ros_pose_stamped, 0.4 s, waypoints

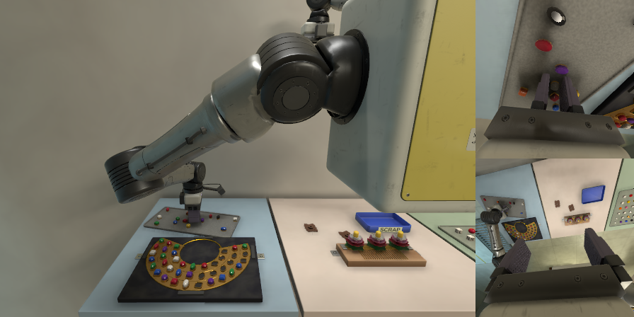R 525 46 569, 0 0 -100, 0 -100 0, 94. L 479 455 22, 0 0 -100, -100 -5 0, 21. Camera -340 317 456, 97 -2 -25, -2 -100 1
right_pose: {position: {x: 0.5252, y: 0.0455, z: 0.5690}, orientation: {x: -1.000, y: 0.000, z: 0.000, w: 0.000}}
right_gripper: {position: 0.0940}
left_pose: {position: {x: 0.4794, y: 0.4554, z: 0.0216}, orientation: {x: 0.726, y: -0.688, z: 0.000, w: 0.000}}
left_gripper: {position: 0.0210}

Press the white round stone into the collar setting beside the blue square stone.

right_pose: {position: {x: 0.5252, y: 0.0456, z: 0.5690}, orientation: {x: -1.000, y: 0.000, z: 0.000, w: 0.000}}
left_pose: {position: {x: 0.4794, y: 0.4557, z: 0.0217}, orientation: {x: 0.726, y: -0.688, z: 0.000, w: 0.000}}
left_gripper: {position: 0.0000}
